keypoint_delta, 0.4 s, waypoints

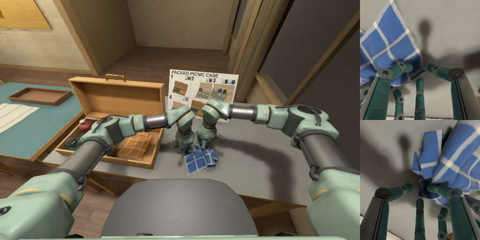R 132 563 368, -1 100 0, -98 -1 -21, 36, tips 0 -26 147, 22 13 147, -23 13 146. L 34 568 343, 9 100 2, -97 9 -21, 36, tips 0 26 147, 22 -13 147, -22 -13 147. Base. Head 0 46. Camera 1392, 0 72 69, 100 0 0

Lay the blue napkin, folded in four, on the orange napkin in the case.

R500430499520500505481500496t500490500i509505500m491505500 L500431500480502495519498504t500510500i509495500m491495500 B500500500
